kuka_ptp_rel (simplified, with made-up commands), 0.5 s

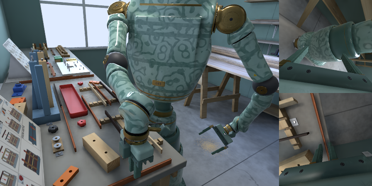R joints 55 -15 -48 40 60 -104 -67, 513 34 841, -1 0 -100, 64 77 0, 18. L joints 6 43 -122 56 -100 -68 36, -7 277 628, 30 -72 -62, -45 -68 58, 110. Torso joints 391. Base. Camera 873 163 1258, -87 -30 -39, -35 94 4

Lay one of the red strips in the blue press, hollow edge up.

R: PTP_REL {A1 1.01, A2 -1.84, A3 -1.11, A4 -7.41, A5 -2.15, A6 7.13, A7 -4.67}
